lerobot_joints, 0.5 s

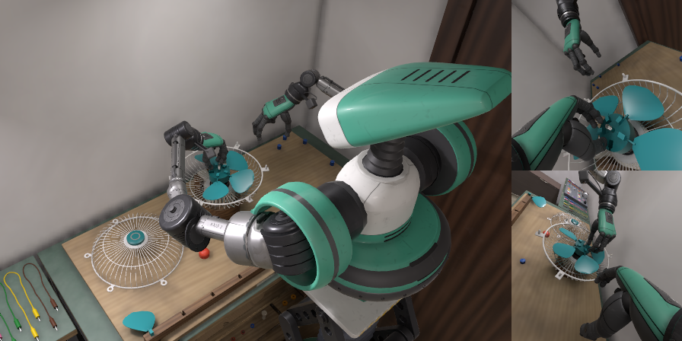R joints 43 42 -32 87 77 -76 -37, 529 -207 233, 0 1 -100, 50 87 1, 78, tips 15 0 124, 23 93 125, 6 93 125, -10 40 65, -22 39 59. L joints 61 18 -60 59 90 -62 -55, 568 -5 190, 4 -12 -99, -17 98 -13, 24, tips 15 -26 124, 24 -65 125, 6 -64 125, -10 -41 64, -22 -40 57. Torso joints 399. Base. Camera -349 637 1159, 56 -49 -67, -64 -77 4
{"right_j1.pos": 42.7, "right_j2.pos": 42.0, "right_j3.pos": -31.8, "right_j4.pos": 87.3, "right_j5.pos": 77.0, "right_j6.pos": -76.4, "right_j7.pos": -37.4, "right_grip.pos": 82, "right_thumb_x.pos": 14.8, "right_thumb_y.pos": -0.2, "right_thumb_z.pos": 124.2, "right_index_x.pos": 23.5, "right_index_y.pos": 93.0, "right_index_z.pos": 125.2, "right_middle_x.pos": 6.2, "right_middle_y.pos": 93.3, "right_middle_z.pos": 125.2, "right_ring_x.pos": -9.7, "right_ring_y.pos": 40.1, "right_ring_z.pos": 65.5, "right_little_x.pos": -21.7, "right_little_y.pos": 38.9, "right_little_z.pos": 59.4, "left_j1.pos": 61.2, "left_j2.pos": 17.6, "left_j3.pos": -59.6, "left_j4.pos": 59.5, "left_j5.pos": 90.0, "left_j6.pos": -61.8, "left_j7.pos": -55.1, "left_grip.pos": 25, "left_thumb_x.pos": 14.8, "left_thumb_y.pos": -25.8, "left_thumb_z.pos": 124.0, "left_index_x.pos": 23.8, "left_index_y.pos": -64.7, "left_index_z.pos": 125.2, "left_middle_x.pos": 6.5, "left_middle_y.pos": -64.2, "left_middle_z.pos": 125.2, "left_ring_x.pos": -9.8, "left_ring_y.pos": -40.8, "left_ring_z.pos": 64.1, "left_little_x.pos": -21.8, "left_little_y.pos": -39.5, "left_little_z.pos": 56.5, "t1.pos": 398.6, "forward.pos": 0.0, "left.pos": 0.0, "turn_left.pos": 0.0}

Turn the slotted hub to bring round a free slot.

{"right_j1.pos": 42.7, "right_j2.pos": 42.1, "right_j3.pos": -31.8, "right_j4.pos": 87.4, "right_j5.pos": 77.0, "right_j6.pos": -76.4, "right_j7.pos": -37.3, "right_grip.pos": 82, "right_thumb_x.pos": 14.6, "right_thumb_y.pos": 0.0, "right_thumb_z.pos": 124.2, "right_index_x.pos": 23.4, "right_index_y.pos": 93.1, "right_index_z.pos": 125.2, "right_middle_x.pos": 6.2, "right_middle_y.pos": 93.7, "right_middle_z.pos": 125.2, "right_ring_x.pos": -9.7, "right_ring_y.pos": 40.2, "right_ring_z.pos": 65.0, "right_little_x.pos": -21.5, "right_little_y.pos": 38.9, "right_little_z.pos": 59.4, "left_j1.pos": 61.7, "left_j2.pos": 18.8, "left_j3.pos": -59.2, "left_j4.pos": 61.7, "left_j5.pos": 89.9, "left_j6.pos": -62.7, "left_j7.pos": -53.5, "left_grip.pos": 24, "left_thumb_x.pos": 15.3, "left_thumb_y.pos": -26.0, "left_thumb_z.pos": 125.0, "left_index_x.pos": 23.9, "left_index_y.pos": -65.0, "left_index_z.pos": 125.4, "left_middle_x.pos": 6.5, "left_middle_y.pos": -64.1, "left_middle_z.pos": 125.2, "left_ring_x.pos": -9.8, "left_ring_y.pos": -40.5, "left_ring_z.pos": 65.8, "left_little_x.pos": -21.0, "left_little_y.pos": -39.7, "left_little_z.pos": 59.0, "t1.pos": 398.5, "forward.pos": 0.0, "left.pos": -0.1, "turn_left.pos": 0.0}
